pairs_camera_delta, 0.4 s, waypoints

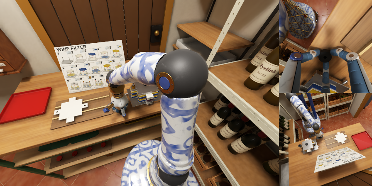R -104 108 673, 1 68 74, -39 -68 62, 33, tips 0 -25 146, 21 11 146, -20 13 146. Base. Camera 592, 0 -67 -74

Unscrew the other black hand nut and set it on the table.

position x=+0 y=-13 z=-15 grip=+7 thumb thumb_x=+0 thumb_y=-2 thumb_z=+0 index index_x=+4 index_y=+3 index_z=+0 middle middle_x=-4 middle_y=+1 middle_z=+0
